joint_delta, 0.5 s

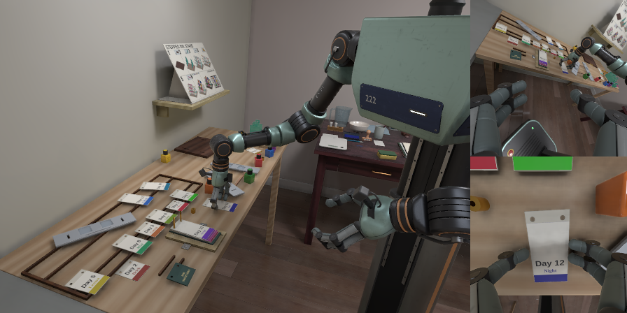R joints -2 28 85 29 -84 125, 402 -418 6, 0 0 -100, -61 -79 0, 56, tips 0 -37 135, 12 37 136, -12 36 136. L joints -30 13 139 61 -71 66, 328 76 250, 36 -79 -49, -67 -59 45, 67, tips 0 43 142, 12 -41 143, -12 -41 143. Torso joints 833. Base. Camera 723 514 615, -34 -86 -39, -93 35 5

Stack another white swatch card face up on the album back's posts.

R500498496498502499491t500503498i500494495m500495495 L500500500500500501501t500500500i500500500m500500500 B500500500
